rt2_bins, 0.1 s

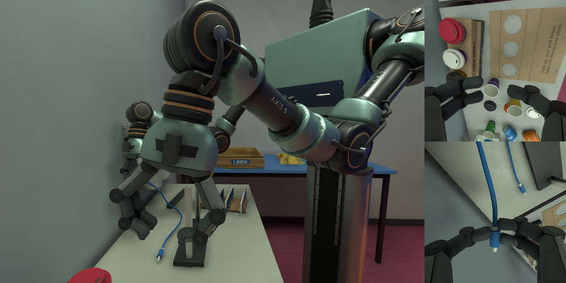R 577 -274 190, 17 21 -96, -42 90 12, 8, tips 0 -14 128, 12 10 130, -12 12 130. L 632 153 258, 19 -8 -98, -74 64 -20, 31, tips 0 25 129, 12 -23 130, -12 -23 131. Base. Camera 711 386 408, -54 -83 -13, -84 55 -1

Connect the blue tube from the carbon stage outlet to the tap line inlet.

0 126 125 145 134 126 123 255 128 128 128 128 128 128 128 128 128 128 128 128 128 128 128 193 128 128 128 128 128 128 128 128 128 128 128 128
